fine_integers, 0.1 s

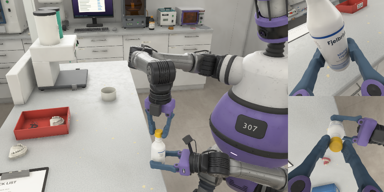R 522 -221 219, 0 0 -100, -17 99 0, 26. L 524 -224 96, 29 -94 -17, -96 -30 0, 41. Camera 1070 109 687, -72 -51 -47, -58 81 0
52232,-22068,21874,2675,-31255,-47,2568,52360,-22436,9586,15740,-11617,13198,4061

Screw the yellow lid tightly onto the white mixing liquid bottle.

52150,-22128,21674,2677,-31255,-47,0,52350,-22434,9613,15746,-11599,13214,3110
